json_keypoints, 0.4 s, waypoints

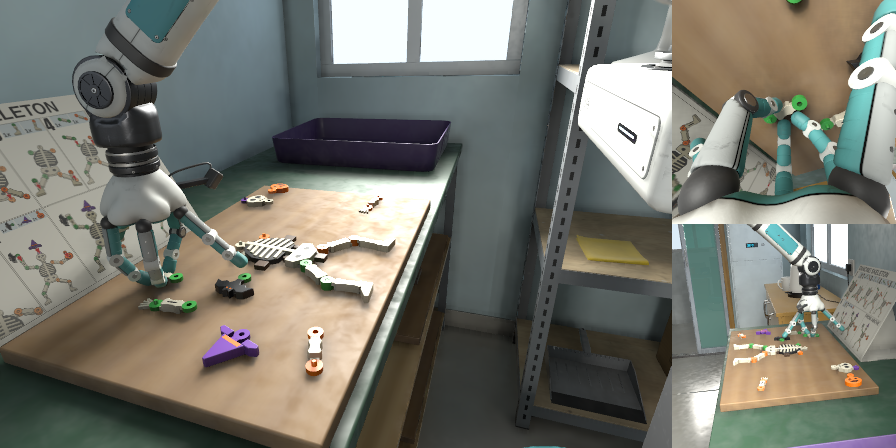R 692 135 39, 0 0 -100, -6 100 0, 18, tips 0 -17 145, 111 -36 131, 10 14 146, -10 14 146, -112 -36 130. Base. Camera 270 527 325, 33 -86 -39, -94 -35 -4
{"arm": {"points": [692.2, 135.2, 159.4, 693.4, 115.7, 39.4, 691.3, 153.7, 39.3], "thumb": [0.0, -16.8, 145.2], "index": [110.7, -36.1, 131.2], "middle": [10.4, 14.1, 145.5], "ring": [-9.7, 13.6, 145.5], "little": [-111.6, -36.1, 130.3]}, "base": [0.0, 0.0, 0.000]}

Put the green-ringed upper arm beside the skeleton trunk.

{"arm": {"points": [691.9, 135.1, 158.8, 692.7, 124.7, 38.8, 691.6, 144.6, 38.7], "thumb": [0.0, -10.5, 146.4], "index": [112.5, -36.9, 128.4], "middle": [6.5, 9.2, 146.6], "ring": [-5.9, 8.8, 146.7], "little": [-113.0, -36.2, 129.4]}}
